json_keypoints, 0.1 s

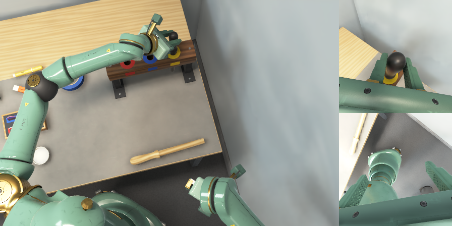R 346 -224 404, 0 0 -100, 0 -100 0, 110. L 746 129 310, 72 -26 -64, -34 -94 0, 31. Base. Camera 268 -146 1388, 22 13 -97, 52 -85 0
{"right": {"points": [345.8, -223.6, 523.9, 345.6, -158.6, 403.9, 345.7, -288.6, 403.9]}, "left": {"points": [660.1, 160.5, 386.7, 737.8, 105.0, 309.7, 755.2, 152.5, 309.6]}, "base": [0.0, 0.0, 0.000]}

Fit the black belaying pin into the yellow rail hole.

{"right": {"points": [345.4, -223.9, 523.7, 345.3, -158.9, 403.7, 345.4, -288.9, 403.7]}, "left": {"points": [660.8, 160.6, 367.3, 743.6, 119.6, 290.1, 750.5, 138.4, 290.1]}, "base": [0.1, 0.2, 0.000]}
